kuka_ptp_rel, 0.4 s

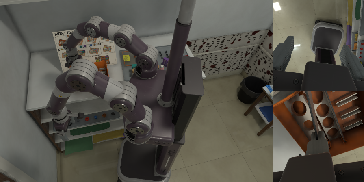R joints 14 52 22 65 0 42 72, 538 -309 122, -1 0 -100, -100 -8 1, 2. L joints -2 23 20 108 0 29 2, 419 179 212, 0 0 -100, 0 -100 0, 94. Torso joints 816. Base. Camera 38 611 1168, 6 -60 -80, -99 -12 2

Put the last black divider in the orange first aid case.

R: PTP_REL {A1 0.02, A2 0.69, A3 0.28, A4 -0.28, A5 -0.02, A6 -0.92, A7 -6.49}
R: GRIP(0.0)
